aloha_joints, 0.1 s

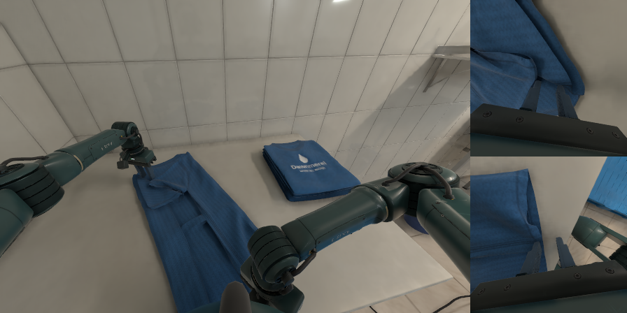R joints 78 24 -104 134 -105 86 157, 221 -71 823, -9 -7 -99, -70 -70 11, 30. L joints 78 32 -80 37 -98 80 -7, 630 361 833, 6 -2 -100, 22 97 -1, 30. Torso joints 357. Base. Head 0 36. Camera 117 0 1301, 81 0 -59, 0 -100 0
[1.355, 0.551, -1.399, 0.654, -1.714, 1.395, -0.130, 0.27, 1.366, 0.425, -1.822, 2.338, -1.831, 1.500, 2.735, 0.27, 0.357, 0.000, 0.000, 0.000, 0.001, 0.629]

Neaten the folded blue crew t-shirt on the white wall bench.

[1.369, 0.553, -1.398, 0.649, -1.713, 1.408, -0.136, 0.27, 1.380, 0.417, -1.802, 2.323, -1.769, 1.521, 2.713, 0.27, 0.357, 0.000, 0.000, 0.000, 0.003, 0.629]
